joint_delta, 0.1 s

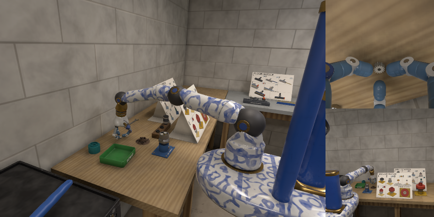R joints 22 79 47 37 -53 68 -24, 735 -114 873, 14 -7 -99, 85 52 8, 22, tips 0 -19 133, 16 9 133, -17 10 133. Torso joints 581. Base. Camera 103 744 1416, 37 -87 -32, -92 -40 3

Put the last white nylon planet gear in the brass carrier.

R496509492501496487505501i500500500m500499500 B500500500
